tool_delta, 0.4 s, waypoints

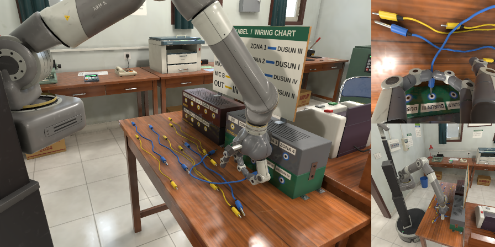R 202 456 681, 0 99 14, -45 -12 88, 0, tips 0 -14 158, 30 94 177, 0 8 160, -30 94 177. Base. Camera 494, 0 37 93, 100 0 0

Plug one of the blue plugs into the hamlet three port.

R488501499500511495500t500505497i500501500m500492495r500500500 B500500500
